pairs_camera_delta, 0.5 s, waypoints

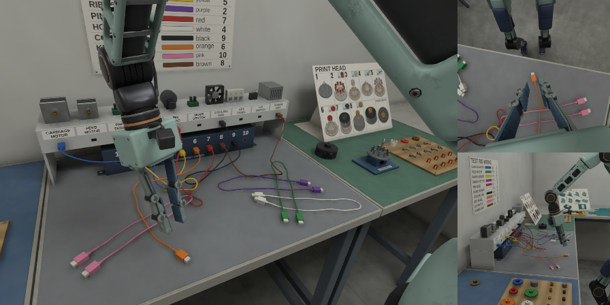R -110 123 518, 19 93 31, -60 36 -72, 26. Base. Camera 1263, 6 -87 -49

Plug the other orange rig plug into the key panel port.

position x=+9 y=+68 z=+28 rotation rx=+0.3 ry=+0.2 rz=+0.5 | base forward=+0 left=+0 turn_left=+0.0
